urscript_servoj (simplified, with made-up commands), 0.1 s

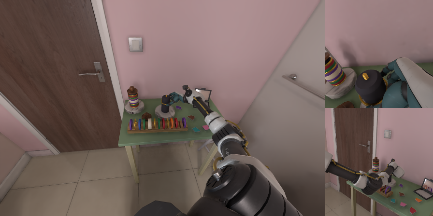R joints 22 55 66 88 -41 22, 569 -562 117, 51 62 -59, 78 -63 1, 44, tips 15 6 125, 15 85 126, 6 45 62, -10 43 56, -22 42 51. Torso joints 302. Head -41 38. Camera 89 -63 650, 55 -52 -66, -66 -75 4
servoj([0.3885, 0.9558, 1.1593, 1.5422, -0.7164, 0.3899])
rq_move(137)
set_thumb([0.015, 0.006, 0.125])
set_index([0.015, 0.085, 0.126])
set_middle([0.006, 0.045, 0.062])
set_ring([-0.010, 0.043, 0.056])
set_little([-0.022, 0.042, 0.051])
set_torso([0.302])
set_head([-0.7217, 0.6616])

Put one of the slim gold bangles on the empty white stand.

servoj([0.4426, 0.8834, 1.0120, 1.5874, -0.7198, 0.2176])
rq_move(177)
set_thumb([0.015, 0.014, 0.125])
set_index([0.016, 0.078, 0.126])
set_little([-0.021, 0.041, 0.052])
